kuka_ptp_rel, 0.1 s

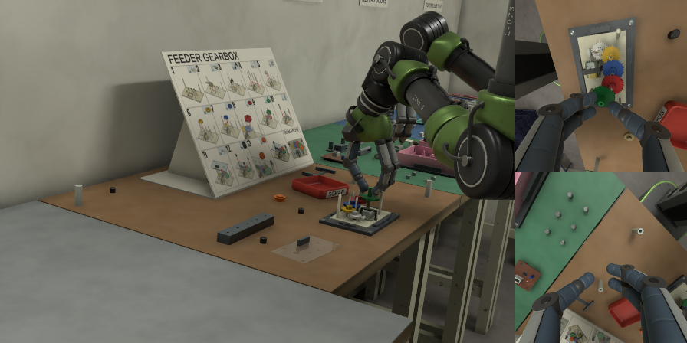R joints 4 -12 132 -25 -88 -145, 403 -289 118, 0 0 -100, -71 71 0, 18, tips 0 -18 146, 12 16 146, -12 17 147. L joints -44 -7 118 -13 -81 -146, 349 -38 61, -16 -7 -98, 97 -20 -15, 15, tips 0 18 145, 12 -14 147, -12 -14 146. Torso joints 618. Base. Camera -87 1169 391, 48 -84 -25, -86 -51 9

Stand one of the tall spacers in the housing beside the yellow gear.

R: GRIP(18.1)
L: PTP_REL {A1 -0.05, A2 0.30, A3 0.82, A4 0.00, A5 -1.11, A6 -0.20}
L: GRIP(13.3)
L: SET_thumb({thumb_x 0.0, thumb_y -2.0, thumb_z 0.3})
